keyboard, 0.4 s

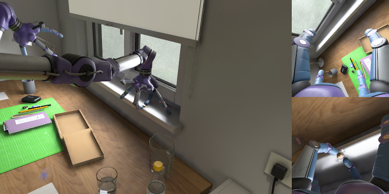R 12 524 1019, 0 100 0, 54 0 84, 29, tips 0 -24 162, 143 0 160, 1 25 162, -147 0 157. L -522 286 1175, 40 73 56, 71 14 -69, 195, tips 0 110 179, 110 0 179, 0 -110 179, -110 0 179. Camera 523, 2 42 91, 100 -4 0

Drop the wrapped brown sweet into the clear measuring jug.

R> x3 thumb 0 5 0 index 1 0 0 middle 0 -4 0 ring 2 0 0
